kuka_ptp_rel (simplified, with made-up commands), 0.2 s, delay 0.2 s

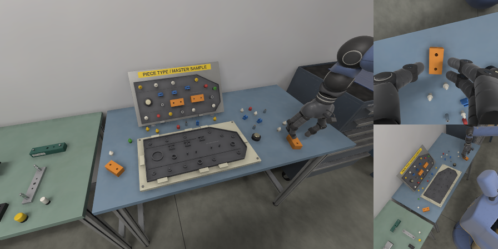R joints 123 70 -127 112 -81 8 41, 634 -541 61, 0 1 -100, 4 100 1, 45, tips 0 -35 177, 15 33 178, -15 33 178. Torso joints 640. Head -2 43. Camera 138 -11 595, 73 -2 -68, -3 -100 -1

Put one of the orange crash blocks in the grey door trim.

PTP_REL {A1 -0.48, A2 -0.02, A3 0.01, A4 -0.05, A5 0.37, A6 -0.28, A7 0.01}
GRIP(45.8)
